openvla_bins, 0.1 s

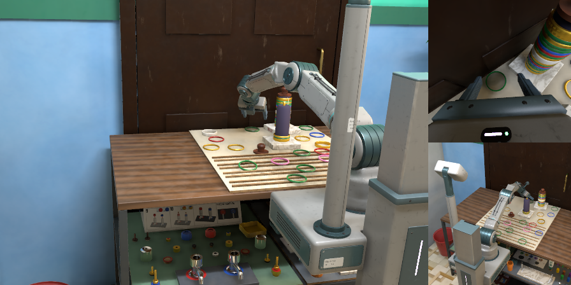R 178 -118 2047, 20 47 86, 95 12 -29, 80. Base. Camera 599, 3 -95 -31

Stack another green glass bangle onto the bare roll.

127 129 132 128 125 126 185 128 128 128
